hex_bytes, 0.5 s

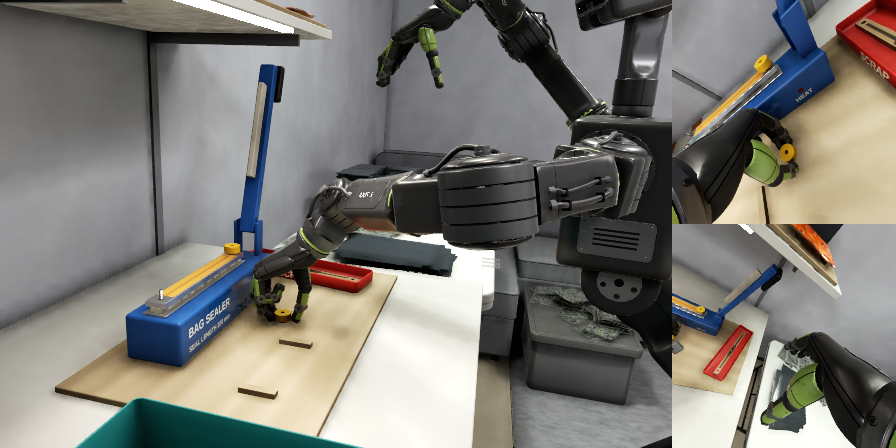R 140 -20 1044, 0 100 0, -87 0 49, 96, tips 15 -12 123, 21 106 124, 4 106 125, -13 107 122, -28 104 102. L -76 362 810, 0 100 1, 97 0 -25, 26, tips 15 -21 124, 23 -62 125, 6 -62 125, -10 -40 66, -22 -39 59. Base. Camera 385, 1 25 97, 100 -4 0

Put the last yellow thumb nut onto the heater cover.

8008008008008008000008008008008008008008008008008008008008008008007F780A6F8800800800CE08037D780C80281180480D818805800800800800800800800800800
